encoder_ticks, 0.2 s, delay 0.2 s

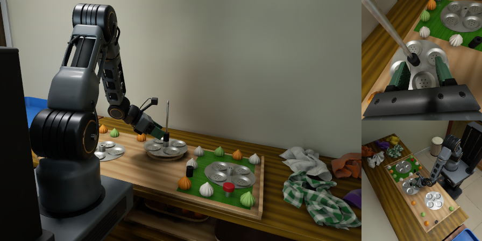R joints -15 30 122 -88 53 -34, 508 -32 119, 46 -70 -55, -83 -55 1, 55. Torso joints 508. Base. Camera -344 -404 466, 91 30 -30, 33 -94 7
1874,2392,3440,1044,2647,1663,55,508,0,0,2048

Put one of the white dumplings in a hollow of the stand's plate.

1985,2348,3481,1052,2566,1627,55,508,0,0,2048
